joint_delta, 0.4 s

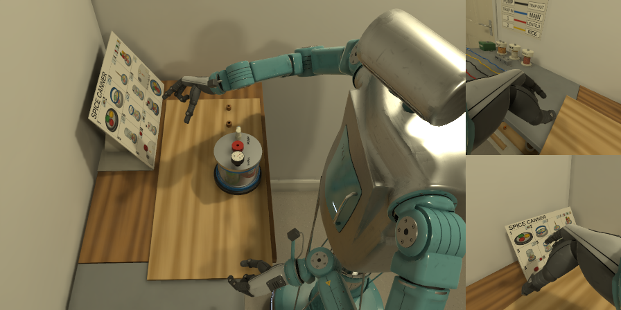R joints 26 48 -25 118 13 -69 108, 553 -300 269, 60 42 -68, 61 -79 5, 71, tips 15 -11 123, 15 105 124, 6 44 74. L joints 21 51 -76 133 -33 -80 156, 376 162 150, 62 -53 -57, -64 -76 0, 20, tips 15 -23 124, 15 -71 125, 7 -43 74. Torso joints 438. Base. Camera 385 593 1180, 0 -62 -79, -100 1 -1

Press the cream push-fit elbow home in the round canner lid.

R526437501448431501580502t500499500i500501500m500500500 L500500500502500499499501t500500500i500500500m500500500
